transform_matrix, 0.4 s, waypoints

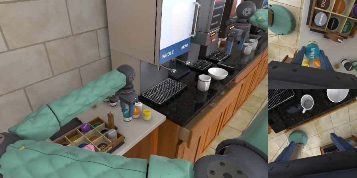R 508 -539 331, 0 0 -100, 0 -100 0, 110. L 619 123 131, 0 0 -100, 98 18 0, 42. Base. Camera 6 503 717, 70 -48 -53, -58 -82 -2
right matrix: 1.000 0.000 -0.001 0.508 0.000 -1.000 0.001 -0.539 -0.001 -0.001 -1.000 0.331; gripper: 0.110
left matrix: -0.176 0.984 0.001 0.619 0.984 0.176 -0.003 0.123 -0.003 0.001 -1.000 0.131; gripper: 0.042
base: 0.000 0.000 0.000

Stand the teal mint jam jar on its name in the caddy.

right matrix: 1.000 0.000 -0.001 0.508 0.000 -1.000 0.000 -0.538 -0.001 0.000 -1.000 0.329
left matrix: -0.176 0.984 -0.003 0.594 0.984 0.176 0.001 0.274 0.001 -0.003 -1.000 0.135; gripper: 0.036
